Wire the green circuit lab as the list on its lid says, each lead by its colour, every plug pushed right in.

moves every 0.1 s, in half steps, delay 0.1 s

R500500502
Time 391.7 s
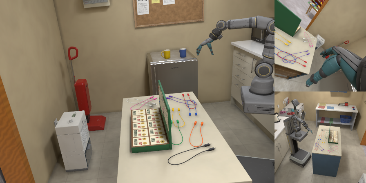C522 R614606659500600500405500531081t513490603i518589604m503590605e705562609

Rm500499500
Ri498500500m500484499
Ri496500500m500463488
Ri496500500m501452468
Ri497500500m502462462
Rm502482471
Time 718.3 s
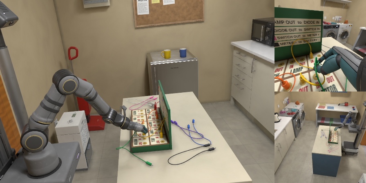C522 R498669521542574553578500438004t513526605i513547606m505538554e424576474

hold
hold
hold
hold
hold
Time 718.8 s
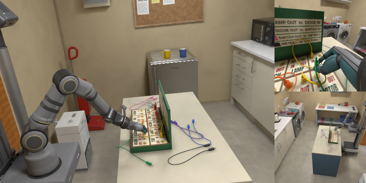C522 R498669522542574553578500438004t513526605i513547606m505538554e424576475

hold
hold
R494508499496500501500
R490516498490500500500
R488522500487500502500
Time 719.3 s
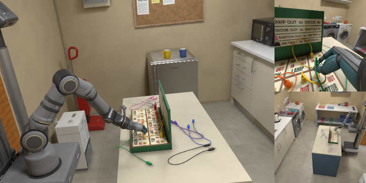C522 R498670522542574552578499438004t513526605i513547606m505538554e424576475

R490522498490500500500
R494520499494500501500
R496516499
R500512498
R500510498
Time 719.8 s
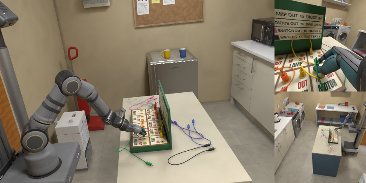C522 R496674522542577548578496438004t513526605i513547606m505538554e425578477

R500510498
R500510498
hold
Rt500511497i502489496
Rt499512496i502488495m500500499
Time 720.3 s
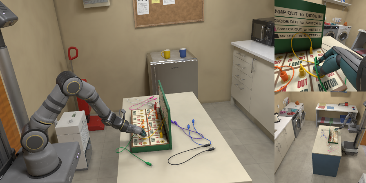C522 R496675522542577548578496438004t514526605i513547606m505538554e426579477

Rt499514496i502486495
Rt499515495i502485494
Rt499517494i503484493
Ri503483492
R500496500
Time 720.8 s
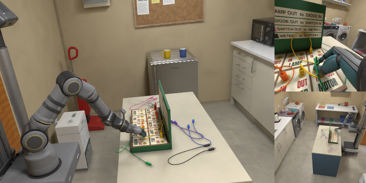C522 R496675522542577548578496438003t514527604i513547606m505538553e426579477

R500488498
R502478498
R503472496500500498500t505512496i497488495
R508472491502500490500t505507499i496493498
R512474488504500487500
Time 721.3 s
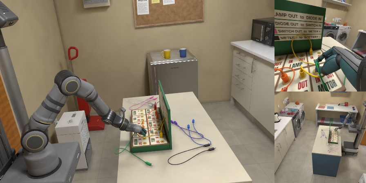C522 R496672522542577548578496438002t508528604i516546606m505538553e425577477

R512480488504500487500i500491497
hold
hold
hold
hold
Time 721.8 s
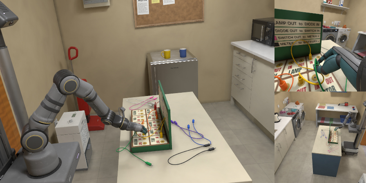C522 R498669520547573550578492438004t511526605i513547606m505538553e424576476

hold
hold
hold
R500502500502500502500
R498508502509500510500
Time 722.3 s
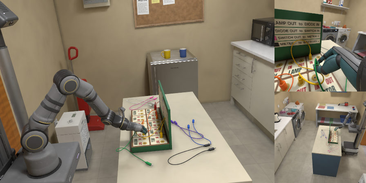C522 R498669520547573550578492438004t511526605i513547606m505538553e424576476

R495516505517500517500
R493520505521500522500
R493522505519500519500
R495520503
R498516500507500507500
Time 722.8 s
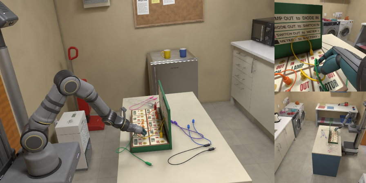C522 R497673522539572557578506438004t511526605i513547606m505538553e425577474

R500512500
R500510498
R500510498
R500510498
hold
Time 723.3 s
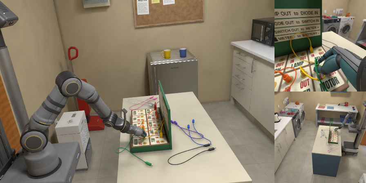C522 R497675522538572558578509438004t511526605i513547606m505538553e426578474

hold
hold
R500494500t501512496i502490496
R500486500t501514495i502488495
R502478498t501516495i502486495
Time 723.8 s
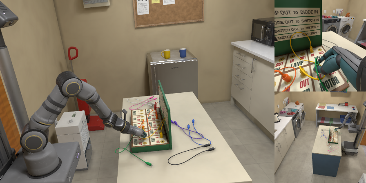C522 R496675522538572558578509438003t512526605i514547606m505538553e427578474

R505472497t501510497i501491497
R512470492498500500500t501508498
R516470491496500499500t503509498
R514478490
Rm500500501
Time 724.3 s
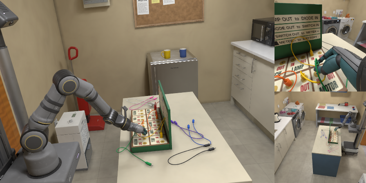C522 R498671521538573557578508438004t511526605i513547606m505538553e424576473

hold
R502498498
hold
hold
hold
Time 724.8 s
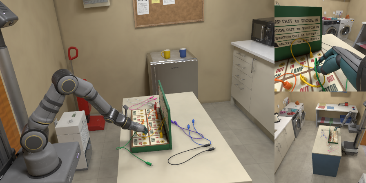C522 R499669520538573557578508438004t512526605i513547606m505538554e423575473

hold
hold
R492508501494500499500
R485514504489500496500
R481520505487500494500
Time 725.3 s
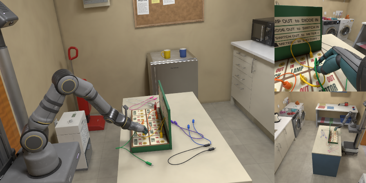C522 R498670521538573556578507438004t512526605i513547606m505538554e423575473

R485520506487500494500
R489516502
R496514501
R498512500
R500510498
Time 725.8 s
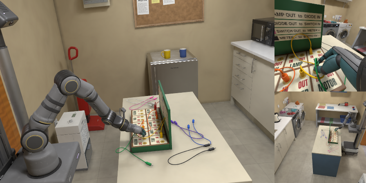C522 R496673521540576551578501438004t512526605i513547606m505538554e425577476

R500510498
R500508498
R500506498
Rt501511497i502490497
Rt500512496i502489496
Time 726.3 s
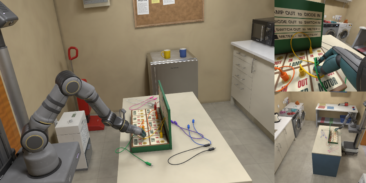C522 R496675521541576551578500438004t513526605i513547606m505538554e426578477

Rt500514496i502487495m500500499
Rt500515495i502485494
Rt501517494i503484493
Rt501518493i504482492
R500496500t501518494
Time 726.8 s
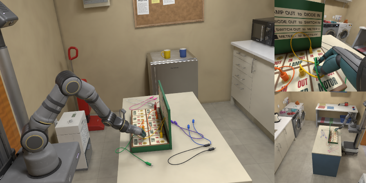C522 R496675521541576551578500438003t513527605i514546606m505538553e426578477

R500488498
R502482498
R505476497502500498500t502516495i503485494
R511474494505500497500t501511497i502490496
R516474491507500495500t501510498i501492497
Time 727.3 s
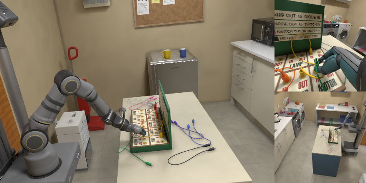C522 R496673521541576551578500438003t512527605i514546606m505538553e424577476

R514482490
Ri501491497
R505494495t502510497m500500501
hold
hold
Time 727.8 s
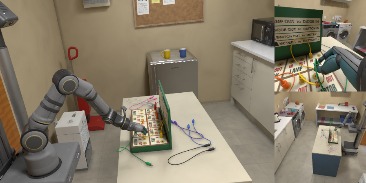C522 R498670520542573553578501438003t511527605i514547606m505538553e424576475

hold
hold
hold
R495508503508500503500
R493516507513500506500
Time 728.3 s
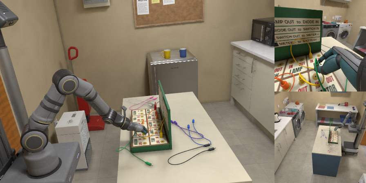C522 R498670520542573553578501438003t511527605i514547606m505538554e423576475

R490522509515500509500
R492522509513500508500t503509498
R495520505509500506500
R498516502
R498512500
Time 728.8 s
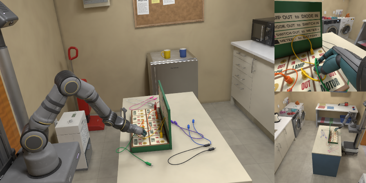C522 R497673522539571559578509438004t512526605i514547606m505538554e425577474

R500510498
R500510498
R500510498
hold
hold
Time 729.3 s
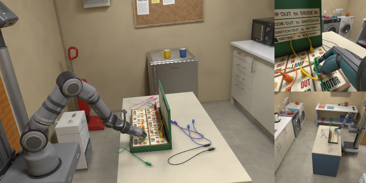C522 R497676522539570560578509438004t512526605i514547606m505538554e427578474

hold
R500504500
R500506500500500498500t501511497i501489496
R500510500t502513496i502487495m500500499
R498512500t502515495i502486494
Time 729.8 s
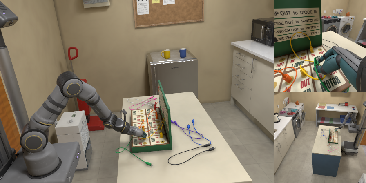C522 R497676522539570560578509438003t513526605i513547606m505538554e427579474

R498516500t502516495i503485494
R498520500t502518494i503483493
R500520500
R500522500
R500522500
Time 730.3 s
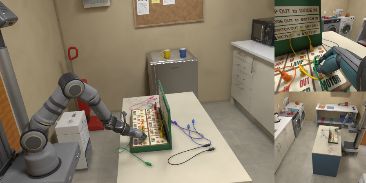C522 R496678522540569560578508438003t514527605i513546606m505538553e429580475

R498524500
R498524502t498519493
R500518502t499519493i503483492
R500518502
hold
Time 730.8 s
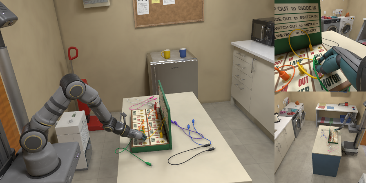C522 R496680522540569560578508438003t515526605i515546606m505538553e430581475

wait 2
R500516502
R500518502
R500518502
R500518502
hold
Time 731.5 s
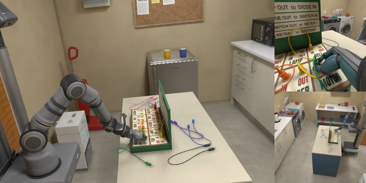C522 R496680522540569560578508438003t516527605i516546605m505538553e430582475

hold
R500506500500500502500i500483493
R498498500t498513496i499489496m500500502
R498492500500500500500t497501499i497503499m500500505
R498488498t497493500i497512500m500498507
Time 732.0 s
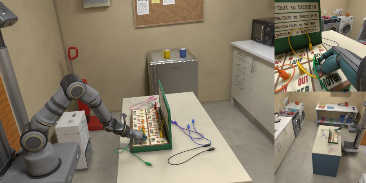C522 R496680522540569560578508438003t515527605i515547606m505538553e430582475

R489482482t498492499i498514499m500499507
R481474468t498492500i498514500m500499504
R481466468500500498500t499496500i499506500
R488458478499498494500i500501500m500500502
R495442483488488488500
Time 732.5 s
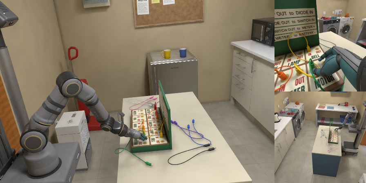C522 R494676518541569560578508438018t513518604i512562605m505536561e427578473

R501432480472476483500t500501500
R505440468452466482500i500499500
R509456457438458481500
R510476453430454484500
R510488451427452485500
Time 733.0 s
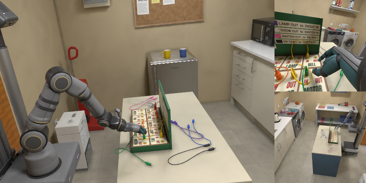C522 R494666513538578549588486454017t513519605i513560605m505536562e419571471

R508494453425452487500
R508496455425452487500
R507496457425450487500
R507498459425450489500
R507498461425450489500
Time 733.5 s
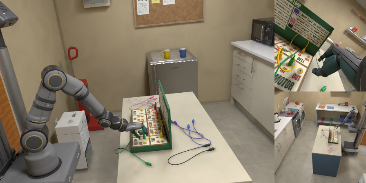C522 R495665504535591521594466493017t513519605i513560605m505536562e415569469

R505500460425450489500
R505500460427448489500
R505500458427448489500
R505500456427450489500
R506502452425450489500
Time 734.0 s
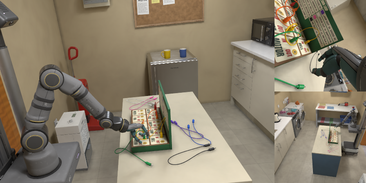C522 R497665495541590484584470546017t513519605i513560605m505536562e413568469

R505502448426452491500
R505502446430456492500
R506502454446466495500
R504500462462476498500
R504500474476486498500
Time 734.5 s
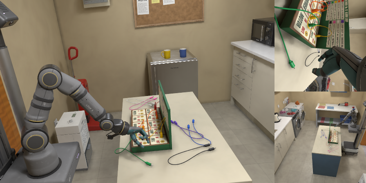C522 R498665486553576462566492575017t513519605i513560605m505536562e412567469

R503500484
R502500490
hold
hold
R500500498500500500500
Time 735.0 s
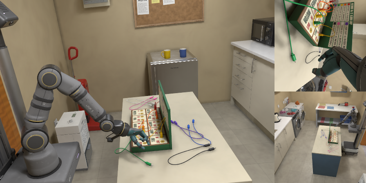C522 R498665482556571457561500579017t513519605i513560605m505536562e412567469

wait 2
R502516500
R502536498500502500500
R504574499500506500500
R505604497500508500500e580554530
R505620497e590568532
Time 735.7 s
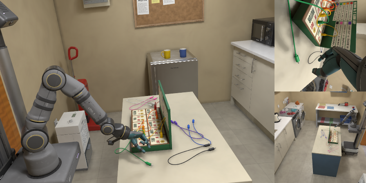C522 R499671482555571456562500578017t513519605i513560605m505536562e415569470

R503616496500506500500e585572527
R500588498
R500556500
R500528500
hold
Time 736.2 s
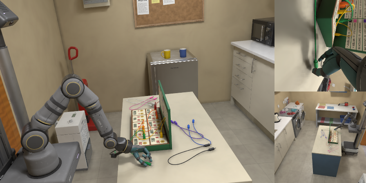C522 R499689482554571454565500576017t513519605i513560605m505536562e429581475

hold
R500502498t501500500
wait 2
R500500498t501505500i500495500
R500498498
hold
R500500498t501505500i501494500
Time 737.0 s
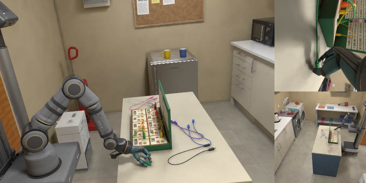C522 R499690482554571454565500576013t512521605i512558605m505536562e430582476

Rt501504500i501495500
Rt501504500i501495500
Rt501505500i501494500
Ri501494500
Rt500505500i501493500
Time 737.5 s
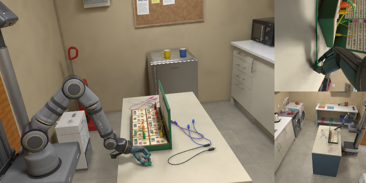C522 R499690482554571454565500576005t512527605i513553606m505536562e430582476

R501502496t500502500
Rt501506498i502491497m500500499
Rt502512496i503485494m500500497
Rt502517493i503481491
Ri503482492m500500497
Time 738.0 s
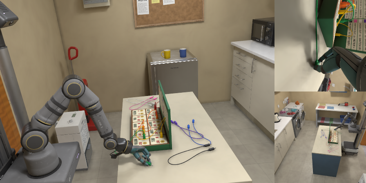C522 R499690482554571455564499576001t513529605i514550606m506536561e430582476

Rt501517494i503482493m500500497
hold
R500498498t502517494m500500497
R500484498500500498500
R502464498505502495500
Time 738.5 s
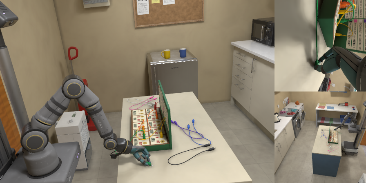C522 R499690482554571455565500576001t512530604i513549606m506536557e430582476

R505424505520516489500t502514495i503484494m500500497
R510392510535532486500t501509497i502489496
R515374517551548484500t501508498i501490497
R517374519564554485500m500501499
R517382519571558486500i501491497
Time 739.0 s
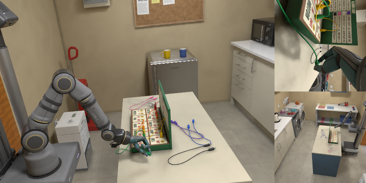C522 R501674483552575459576482563002t512529605i513549606m506537554e422574473

R517390517575556487500
R516400513577556489500
R514406513579554489500
R514412513581552492500
R516418515583550492500t502511497i502490497
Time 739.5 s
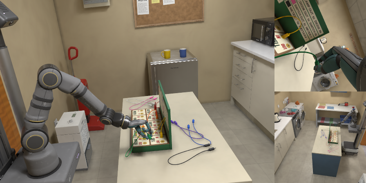C522 R503654487548586481588454514003t512528605i513549606m506537553e411567469

R522426524583548492500t502510497i502491497
R531436534585546492500
R542456550584544494500t502512496i502488496
R550478563584544496500t502513495i502487495
R557514571583546500500t502515495i502485495m500500499
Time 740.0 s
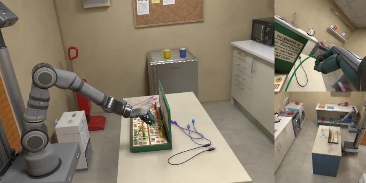C522 R509641495551585515581457461002t513529605i514549606m506537553e407565468

R557548573581550504500t502516494i502483493
R550592565576552507500t502517494i501482493
R540622551567554510500
R528634537551544511500t503517494
R518626523533534508500
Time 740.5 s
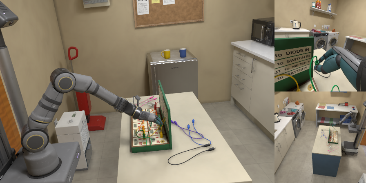C522 R519654508558573537561490422002t512529604i513549606m506537552e421574475

R508594514515520507500
R503558507t502513496i502487495
R502528500t502508497i501491497
R500512498
Rt502509497m500500501
